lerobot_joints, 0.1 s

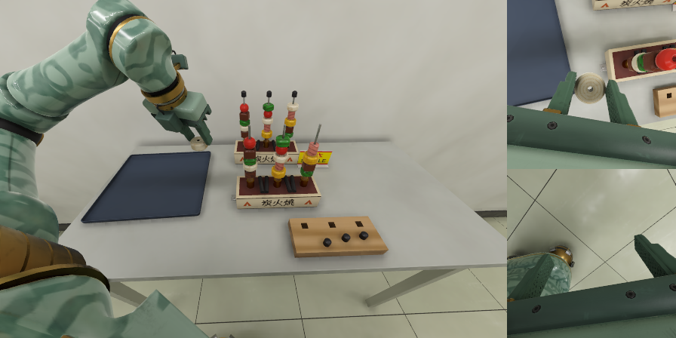R joints 19 63 -43 94 77 -72 44, 368 -434 598, 0 0 -100, 0 -100 0, 110. L joints 111 77 -68 133 -134 127 20, 428 337 1058, 39 7 -92, 18 -98 0, 41. Torso joints 237. Base. Head 30 42. Camera 183 42 1277, 64 37 -67, 50 -87 0
{"right_j1.pos": 18.9, "right_j2.pos": 63.4, "right_j3.pos": -42.5, "right_j4.pos": 93.7, "right_j5.pos": 76.6, "right_j6.pos": -71.6, "right_j7.pos": 44.2, "right_grip.pos": 100, "left_j1.pos": 110.8, "left_j2.pos": 76.9, "left_j3.pos": -68.1, "left_j4.pos": 132.7, "left_j5.pos": -134.4, "left_j6.pos": 126.7, "left_j7.pos": 19.7, "left_grip.pos": 37, "t1.pos": 236.6, "forward.pos": 0.0, "left.pos": 0.0, "turn_left.pos": 0.0, "pan.pos": 29.8, "tilt.pos": 41.9}

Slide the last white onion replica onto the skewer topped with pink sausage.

{"right_j1.pos": 18.9, "right_j2.pos": 63.0, "right_j3.pos": -42.6, "right_j4.pos": 93.1, "right_j5.pos": 76.4, "right_j6.pos": -71.4, "right_j7.pos": 43.8, "right_grip.pos": 100, "left_j1.pos": 116.9, "left_j2.pos": 63.9, "left_j3.pos": -72.1, "left_j4.pos": 126.6, "left_j5.pos": -139.0, "left_j6.pos": 134.6, "left_j7.pos": 25.8, "left_grip.pos": 33, "t1.pos": 239.0, "forward.pos": 0.0, "left.pos": -0.1, "turn_left.pos": 0.0, "pan.pos": 29.8, "tilt.pos": 41.9}
